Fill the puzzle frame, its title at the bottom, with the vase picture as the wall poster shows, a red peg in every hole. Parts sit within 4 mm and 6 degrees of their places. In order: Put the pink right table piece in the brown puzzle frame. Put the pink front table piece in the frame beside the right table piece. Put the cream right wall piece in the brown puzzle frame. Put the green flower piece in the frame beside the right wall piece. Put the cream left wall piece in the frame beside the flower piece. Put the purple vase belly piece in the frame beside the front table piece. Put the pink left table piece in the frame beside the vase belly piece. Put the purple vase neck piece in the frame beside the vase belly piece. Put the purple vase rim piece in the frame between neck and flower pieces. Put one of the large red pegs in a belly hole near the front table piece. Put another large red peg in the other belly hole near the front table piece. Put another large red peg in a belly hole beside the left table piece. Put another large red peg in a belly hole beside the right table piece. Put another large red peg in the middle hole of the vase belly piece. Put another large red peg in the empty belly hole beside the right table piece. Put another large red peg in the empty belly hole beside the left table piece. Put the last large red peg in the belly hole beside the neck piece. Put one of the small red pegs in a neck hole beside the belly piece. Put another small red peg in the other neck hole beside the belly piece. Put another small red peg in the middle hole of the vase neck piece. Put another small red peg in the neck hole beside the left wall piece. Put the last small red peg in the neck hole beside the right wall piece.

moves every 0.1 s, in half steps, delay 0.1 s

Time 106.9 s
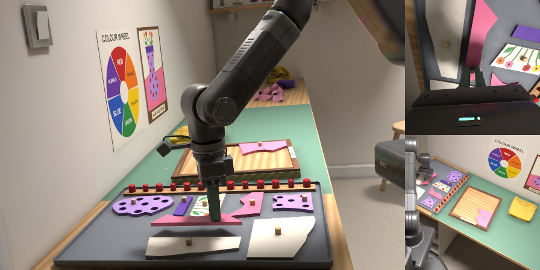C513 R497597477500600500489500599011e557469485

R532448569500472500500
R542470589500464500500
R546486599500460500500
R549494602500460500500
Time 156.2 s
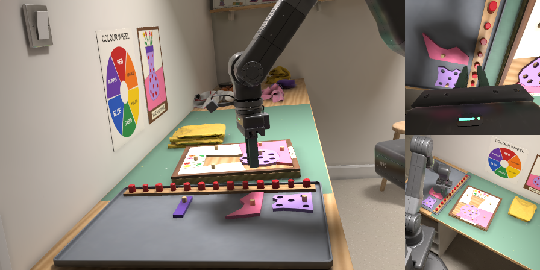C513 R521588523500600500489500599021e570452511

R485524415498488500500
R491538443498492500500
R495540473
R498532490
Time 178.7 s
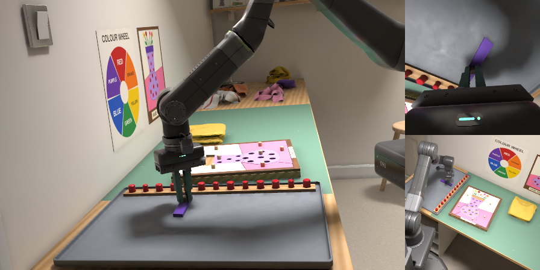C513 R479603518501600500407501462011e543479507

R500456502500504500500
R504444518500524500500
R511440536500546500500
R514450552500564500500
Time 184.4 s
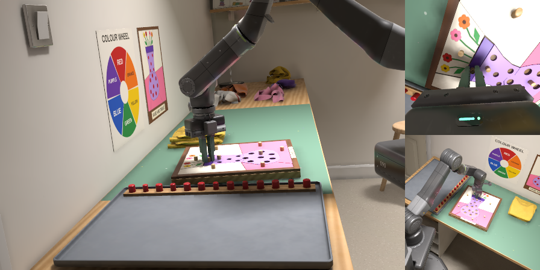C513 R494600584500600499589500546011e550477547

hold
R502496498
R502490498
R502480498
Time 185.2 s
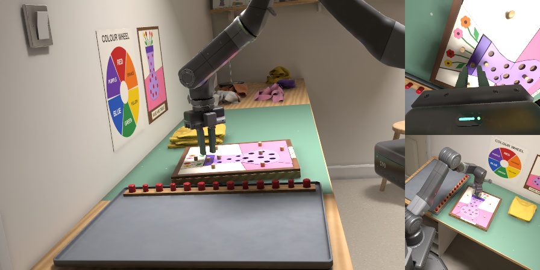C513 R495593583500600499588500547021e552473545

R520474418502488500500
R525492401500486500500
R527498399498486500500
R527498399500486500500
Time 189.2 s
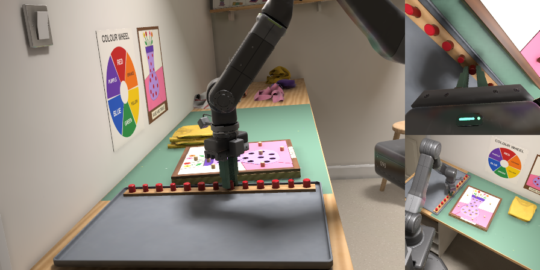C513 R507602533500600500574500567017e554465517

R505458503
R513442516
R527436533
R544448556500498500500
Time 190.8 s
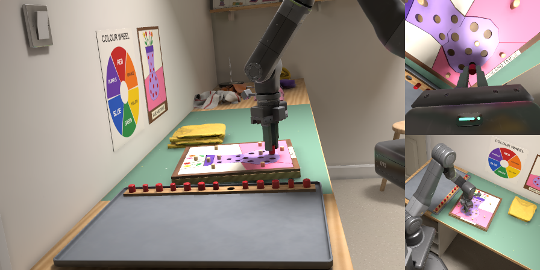C513 R540595577500600499572500569017e572455544

hold
hold
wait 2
R502502500
R502508500
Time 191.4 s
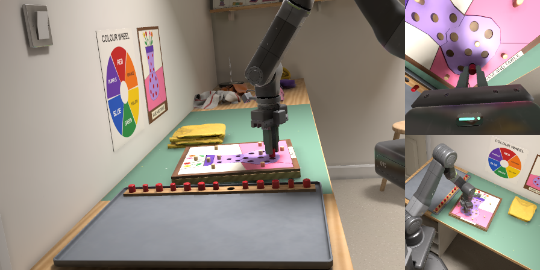C513 R540596577500600500572500569017e570456545

R502512498
R502512498
R502510500
R502506500
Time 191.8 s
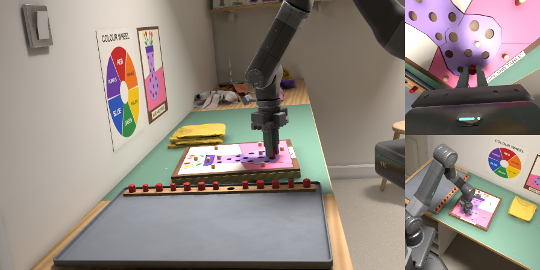C513 R540598577500600500572500569017e569457546

hold
hold
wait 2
R502500498500500502510
hold
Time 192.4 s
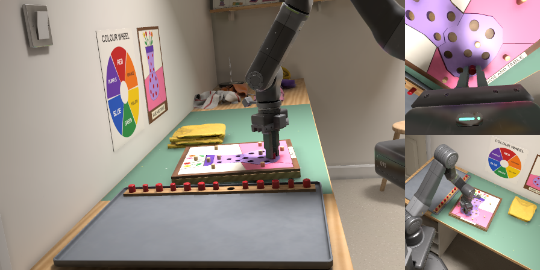C513 R541599577500600500572500569017e568458546

R502500500500500500500
hold
hold
hold
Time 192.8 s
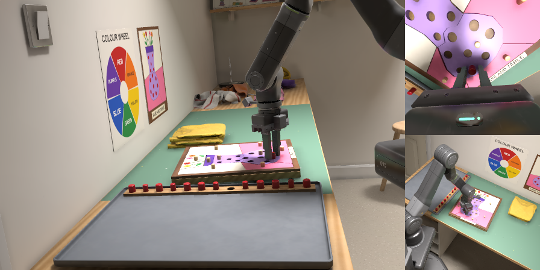C513 R541600577500600500572500569027e568458546

R500494498
R502490498
R502480498
R502468500
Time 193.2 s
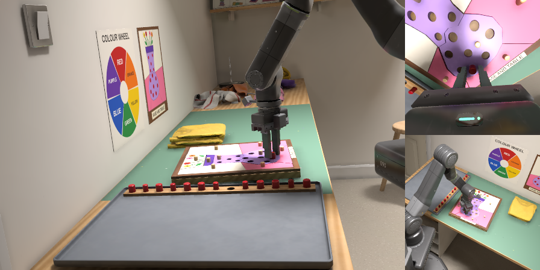C513 R541598577500600500572500569027e569457546

R492456491
R473448477
R451456459
R434478444
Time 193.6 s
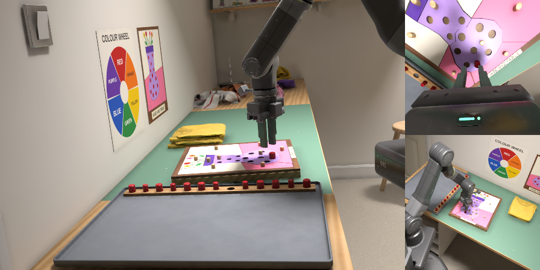C513 R536589574500600500572500569027e574453542

R422494438
R418500435
R418498435
R418498435
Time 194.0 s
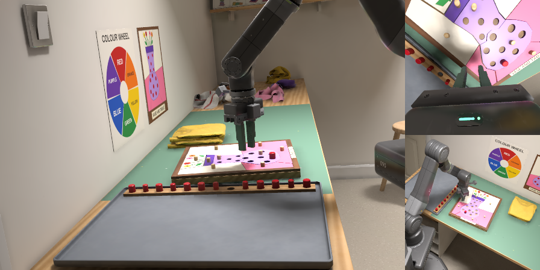C513 R519587561500600500572500569027e568454533

R418498435
R420500434
R420504436
R422514438
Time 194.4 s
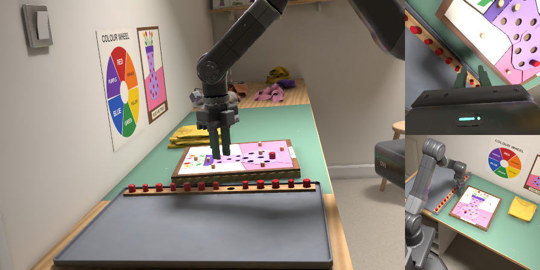C513 R502588547500600500572500569027e560459525

R436526447
R458534465
R478536482
R493532493
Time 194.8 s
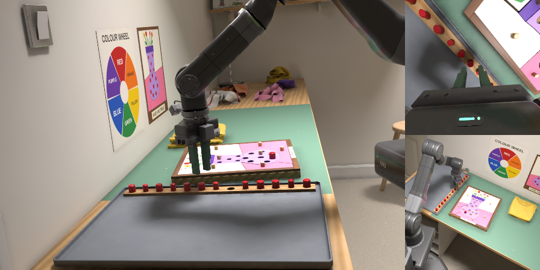C513 R489594537500600500572500569027e552467519

R500522498
hold
R502500500500498500500
hold
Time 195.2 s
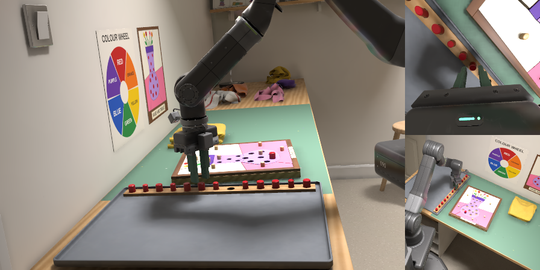C513 R489598537500600500572500569027e549471519

hold
R502514500
R502526500
R502526500
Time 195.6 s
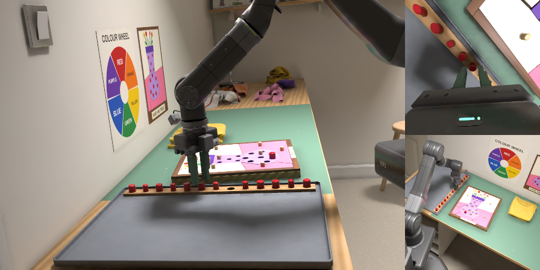C513 R489600537500600500572500570027e548471519

R500516500
hold
hold
R502498500500500502483
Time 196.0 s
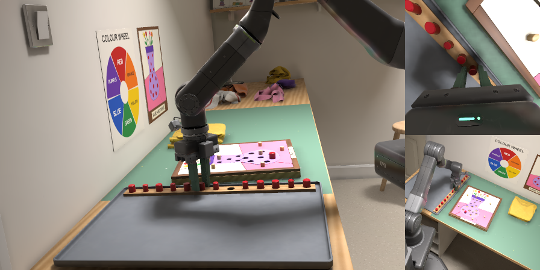C513 R489603537500600500572500570027e546474519

hold
hold
hold
hold
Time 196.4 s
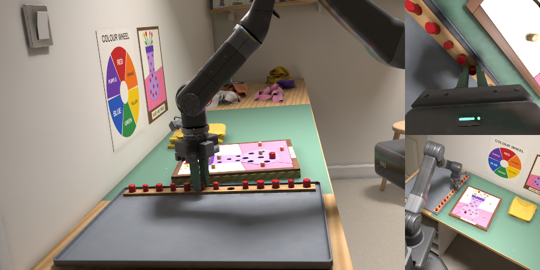C513 R489603537500600500572500570017e546474519

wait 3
R502492500
R502484500
R502472500
R504460501
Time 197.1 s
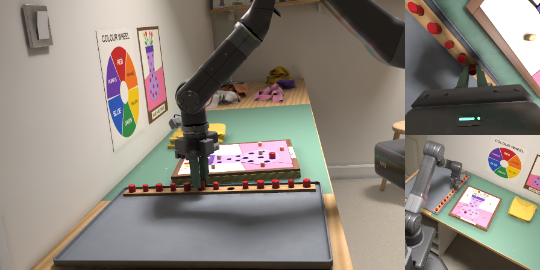C513 R489601537500600500572500570017e547473519

R513444512
R527434523
R547442544
R563458561
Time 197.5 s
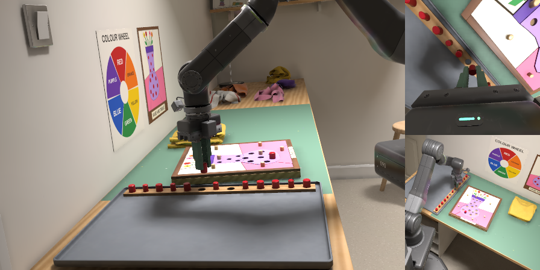C513 R492589541499600500572501570017e554466520

R573478571500502498500
R578492572
R578498574
R578498574
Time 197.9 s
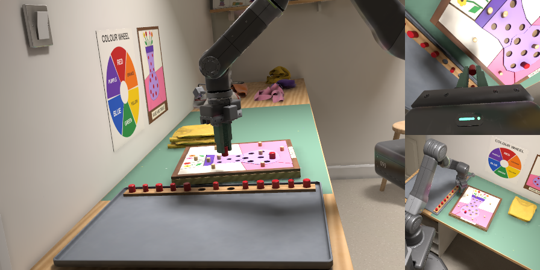C513 R508585556500600499572500569017e563458528

R578498572
R578498572
R580498574
R580500574
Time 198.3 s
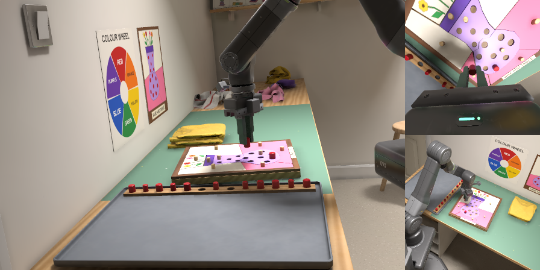C513 R524585572500600499572501569017e570454537

R577508570502502500500
R570516564
R547530544
R523540522
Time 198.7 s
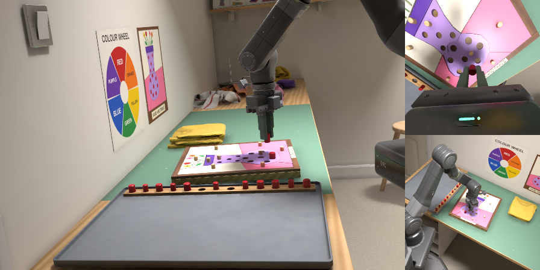C513 R540588587500600499573500569017e576453547

R509540504
R504530499
R502516498
hold
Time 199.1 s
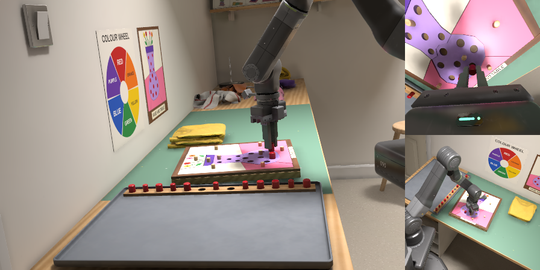C513 R541596588500600500573500569017e572457551

hold
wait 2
R502504500
R502508500
R500512500
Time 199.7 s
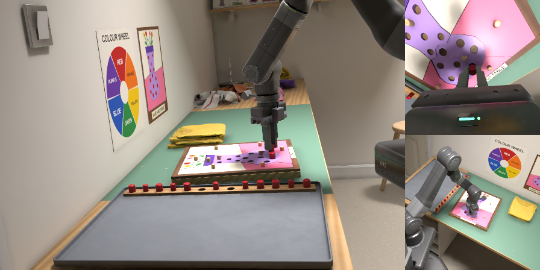C513 R541596588500600500573500569017e571458552

R500512498
R502510498
hold
R502500498
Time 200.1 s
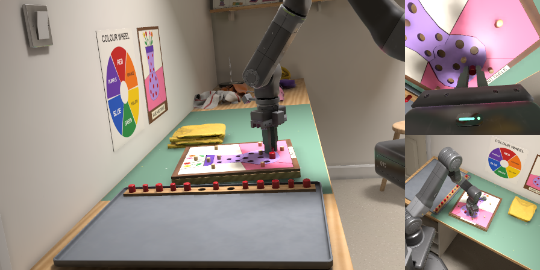C513 R541599588500600500573500569017e569460553

hold
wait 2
R502498500500500500510
hold
hold
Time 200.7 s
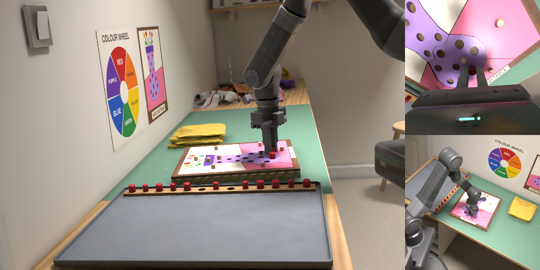C513 R541599588500600500573500569017e569460553

hold
R502496498
R502490498
R502478500
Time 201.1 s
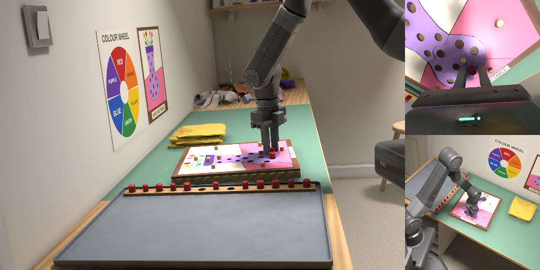C513 R541599588500600500573500568027e569460553

R502464500
R496454482
R488450451
R480460422
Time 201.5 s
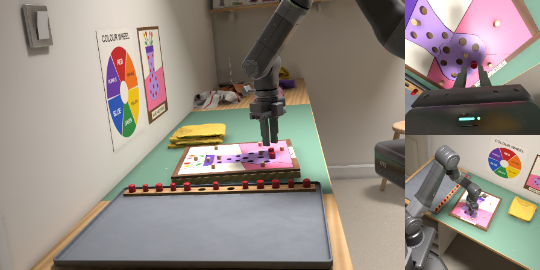C513 R540591586500600500573500568027e573456550

R476480403
R473496395
R470498392498502500500
R472498391
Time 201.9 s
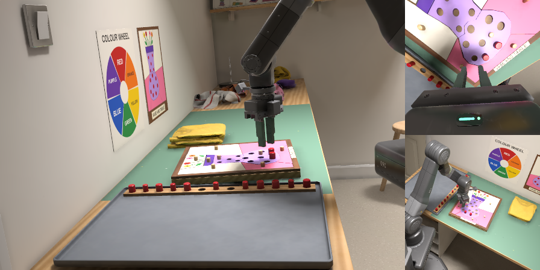C513 R535588565501600500573499568027e574451537

R472500391
R472504391
R472510391
R478522409
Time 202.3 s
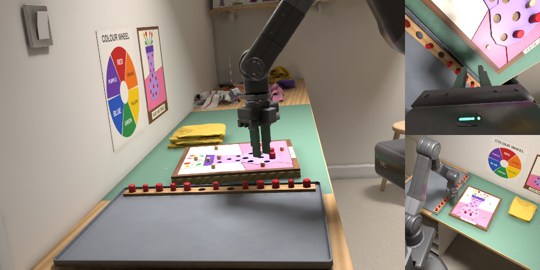C513 R529588542500600500573500568027e573450523

R483536436
R489540465498502502500
R497536484
R501524496
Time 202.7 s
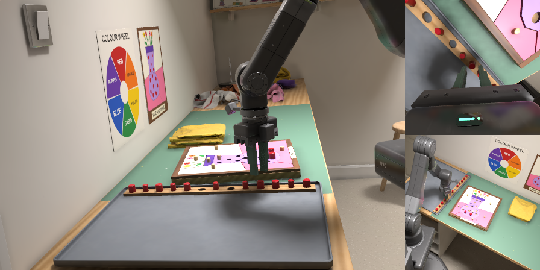C513 R525595530500600500574500567027e566454515

R502512500500500500500
hold
hold
hold
R502512500
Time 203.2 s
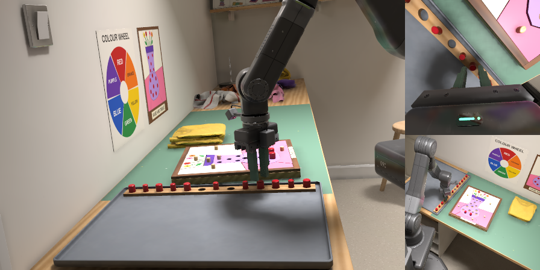C513 R526598530500600500574500567027e564456514

R502526500
R500526500
R500516500
hold
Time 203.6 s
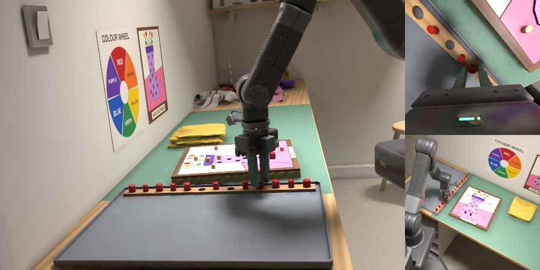C513 R525602530500600500574500567027e560459514

hold
R502498500500500500483
hold
hold
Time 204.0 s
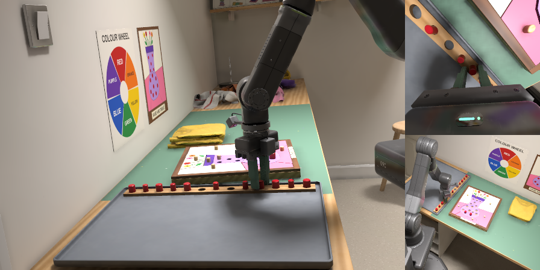C513 R526603530500600500574500567027e560460514

hold
hold
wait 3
R502492500
R502484500
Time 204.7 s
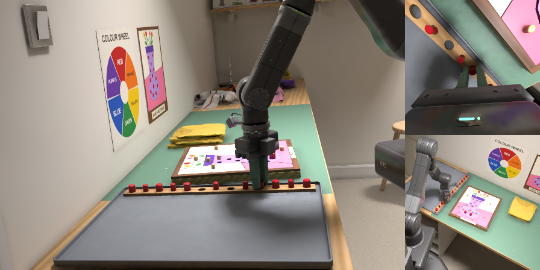C513 R526603530500600500574500567017e560460514

R502470502
R503458504
R506442519500508500500
R512434540500518500500
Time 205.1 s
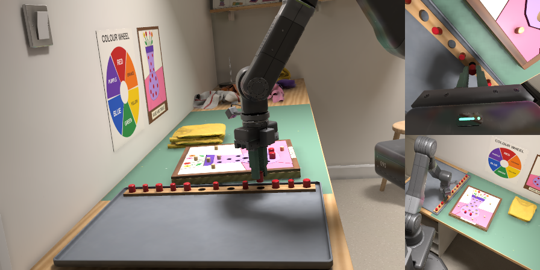C513 R526596530500600500574500567017e564456515

R518444570500532500500
R523464593500542500500
R527482605500546500500
R527494607502546500500
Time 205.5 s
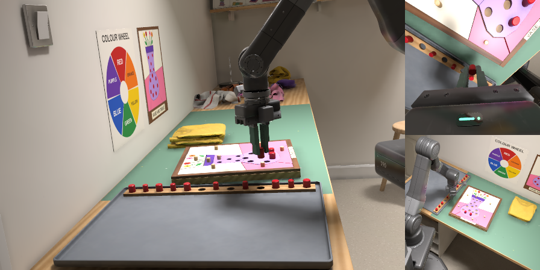C513 R529586547500600499589501546017e574449523

R527506607502546500500
R526516599502544500500
R520530569502532500500
R511542536502516500500
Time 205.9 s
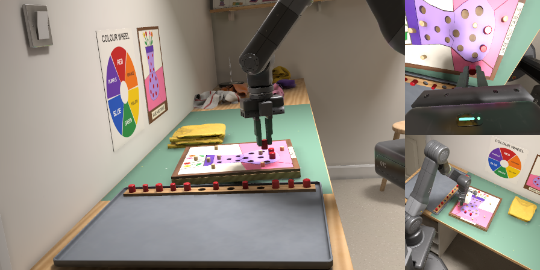C513 R535588569500600499599500514017e574451536

R505542513502506500500
R502534502
R502518498
hold
